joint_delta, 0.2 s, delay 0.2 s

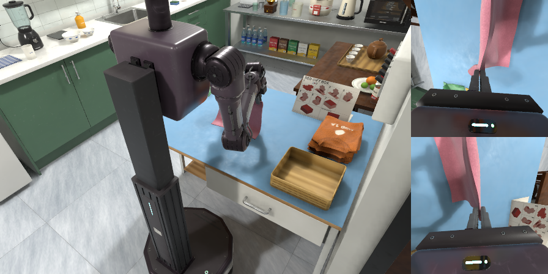R joints 4 4 -16 109 -4 -93 -69, 508 -136 994, 33 0 -94, 94 0 33, 6. L joints 9 5 -26 106 -4 -93 -60, 508 79 993, 34 0 -94, -94 0 -34, 3. Torso joints 874. Base. Camera -570 -654 1739, 60 49 -63, 59 -81 -6

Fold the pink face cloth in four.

R574475520363491548485501 L568462529359488549479497 B500500500
